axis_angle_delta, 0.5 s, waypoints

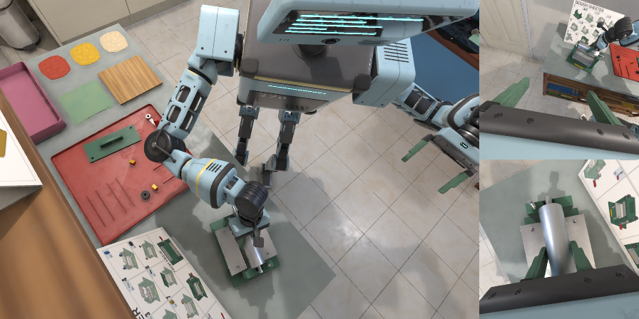R 572 -79 128, 41 10 -91, 49 -87 12, 43. L 367 368 351, 58 -52 -62, -67 -75 1, 110. Base. Camera 664 -170 947, -41 4 -91, -10 99 9

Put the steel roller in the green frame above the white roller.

right position: -0.1 0.0 -2.9; rotation: 0.12 -0.90 -0.42 0.1; gripper: 3.3
left position: 0.0 0.0 0.0
